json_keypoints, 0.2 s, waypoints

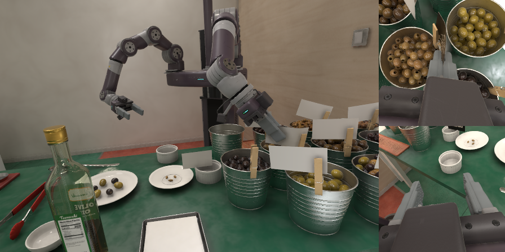R 466 -101 168, 2 94 -34, 100 -3 -1, 68. L 510 555 180, -19 63 -75, 98 10 -16, 4. Camera 1052 690 376, -75 -60 -29, -61 79 -7
{"right": {"points": [463.8, -213.5, 208.6, 422.5, -99.5, 168.3, 510.5, -102.0, 167.2]}, "left": {"points": [532.9, 478.9, 269.8, 522.0, 556.1, 177.8, 498.2, 553.6, 181.8]}}

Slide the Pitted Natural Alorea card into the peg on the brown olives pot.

{"right": {"points": [463.9, -213.4, 208.5, 422.6, -99.3, 168.3, 510.6, -101.8, 167.2]}, "left": {"points": [532.0, 480.0, 267.6, 519.3, 555.7, 174.8, 499.7, 553.7, 178.0]}}
